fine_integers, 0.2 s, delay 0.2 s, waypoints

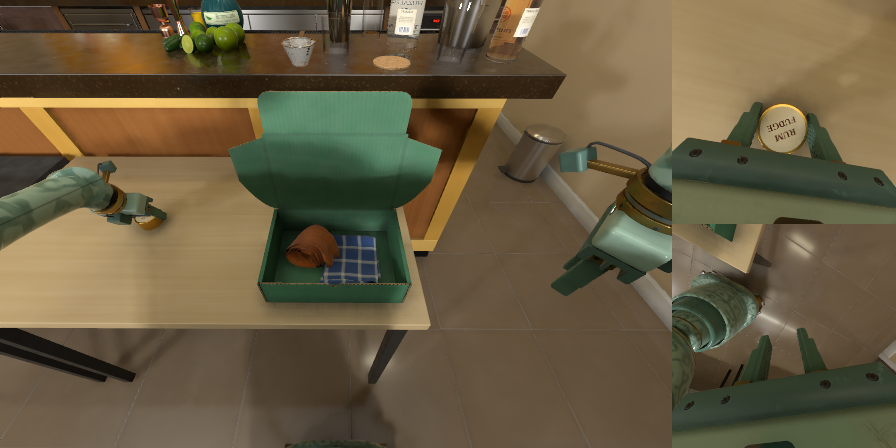R 351 -315 231, 0 0 -100, 65 -76 0, 34. L 661 513 19, 47 1 -88, 2 -100 0, 56. Base. Head 0 49. Camera 176 0 535, 66 0 -75, 0 -100 0
35121,-31506,23136,29430,10866,-36,3424,66104,51261,1901,-30417,-278,-7624,5569,0,0,0,-3,8485

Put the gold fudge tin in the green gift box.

35096,-31559,23156,29485,10817,-4,3424,64190,49999,6854,-30379,-335,-7657,4579,-7,-2,-5,11,8485
